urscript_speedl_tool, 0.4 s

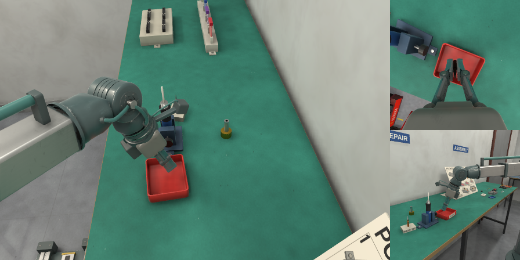R -88 551 488, 29 94 18, 53 0 -85, 7. Camera 604, -3 68 73, 100 5 0

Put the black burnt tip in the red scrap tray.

speedl(in_tool([-0.012, 0.000, 0.035, 0.00, 0.00, 0.00]), a=5)
rq_move(195)
